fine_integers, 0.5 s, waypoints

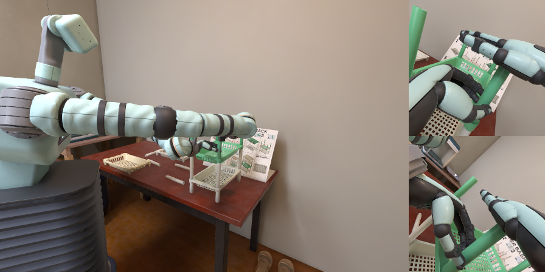R 670 -82 875, -4 47 -88, -8 88 47, 25, tips 47 87 62, 22 120 82, 4 129 86. L 674 -99 856, 92 -27 -30, -29 -96 -3, 12, tips 13 -24 104, 19 -49 105, 4 -48 104. Base. Camera 310 -812 1109, 38 90 -24, 92 -38 2
66952,-8169,87512,1403,-30271,-7622,2462,4690,8734,6239,2222,12031,8172,390,12881,8593,67422,-9896,85643,23904,-3743,17566,1207,1299,-2380,10431,1934,-4916,10490,434,-4777,10422,0,0,0

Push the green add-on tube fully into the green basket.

67513,-8645,86630,1350,-30303,-7522,2492,4696,8683,6276,2221,12025,8179,375,12961,8518,67815,-9951,85194,23970,-3739,17499,0,1105,-3902,9938,1911,-4425,10323,422,-3971,10040,9,-6,2
